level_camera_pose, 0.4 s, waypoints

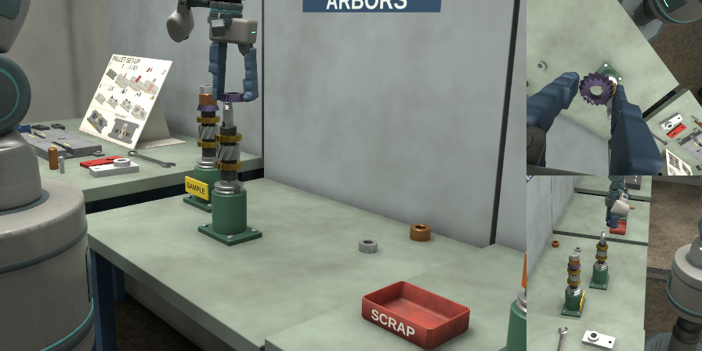R -83 156 1215, -8 100 3, -91 -9 40, 55. Base. Camera 473, 0 26 97, 100 0 0
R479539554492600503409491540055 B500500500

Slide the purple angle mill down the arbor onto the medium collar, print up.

R475538571491600503406491534045
